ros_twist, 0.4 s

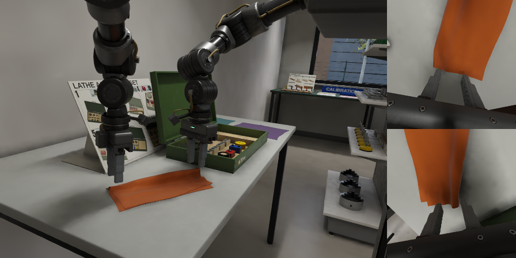R 422 -93 58, 0 0 -100, 95 -31 0, 35. L 541 126 58, 0 0 -100, -88 47 0, 39. Base. Camera 67 647 348, 44 -87 -23, -88 -46 7

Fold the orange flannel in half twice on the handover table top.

right_twist: {linear: {x: -0.031, y: 0.026, z: -0.006}, angular: {x: -0.01, y: 0.00, z: 0.71}}
right_gripper: {position: 0.038}
left_twist: {linear: {x: -0.065, y: 0.065, z: -0.007}, angular: {x: -0.01, y: 0.01, z: -0.12}}
left_gripper: {position: 0.046}
cmd_vel: {linear: {x: 0.000, y: 0.000}, angular: {z: 0.000}}
